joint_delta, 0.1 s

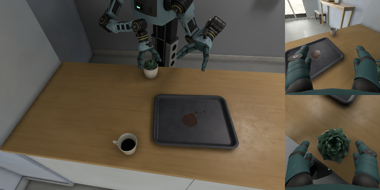R joints 54 -5 -80 101 43 -80 114, 316 215 83, 16 47 -87, 95 -31 0, 112, tips 19 -65 131, 19 65 131, -19 65 131, -19 -65 131. L joints -28 5 78 144 -100 78 -117, 306 474 223, 92 3 -40, 6 -100 5, 112, tips 19 66 131, 19 -66 131, -19 -66 131, -19 66 131. Torso joints 784. Camera 889 745 716, -44 -47 -77, -69 73 -5

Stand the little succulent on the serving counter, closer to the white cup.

R486482472443479548495500i500500500m500500500r500500500 L500500500501500500500500
